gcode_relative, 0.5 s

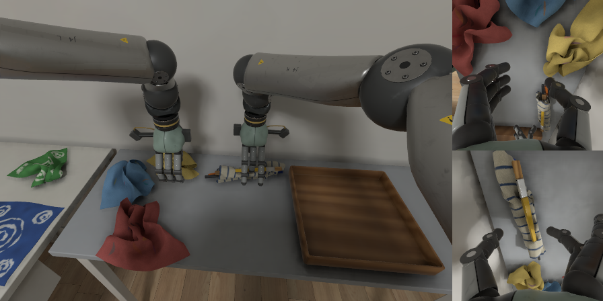R 652 -26 72, 1 0 -100, -100 -3 -1, 75, tips 0 -53 145, 23 102 129, 0 40 142, -23 102 129. L 566 188 107, 0 0 -100, 100 2 0, 60, tips 0 40 145, 23 -37 147, 0 -38 146, -23 -38 147. Base. Camera 140 9 552, 75 7 -66, 9 -100 0

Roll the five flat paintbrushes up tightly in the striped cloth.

T1 G91 G1 X0.8 Y-8.5 Z-1.1 A-0.1 B0.1 C1.7 S42.2
T1 M100 (thumb) 0.0 12.9 -14.1
T1 M100 (middle) 0.0 -12.8 -6.8
T2 G91 G1 X0.0 Y0.0 Z0.0 A0.0 B0.0 C0.0 S60.1
